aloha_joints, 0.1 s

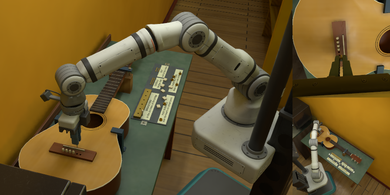R joints -68 45 63 0 72 40, 314 624 167, 0 0 -100, 47 -88 0, 6. Torso joints 429. Base. Camera -342 1083 940, 51 -61 -61, -74 -67 5
[-1.185, 0.789, 1.099, 0.000, 1.254, 0.697, 0.06, 0.429, 0.000, 0.000, 0.000]

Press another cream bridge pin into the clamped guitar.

[-1.184, 0.789, 1.098, 0.001, 1.255, 0.695, 0.00, 0.429, 0.000, 0.000, 0.000]
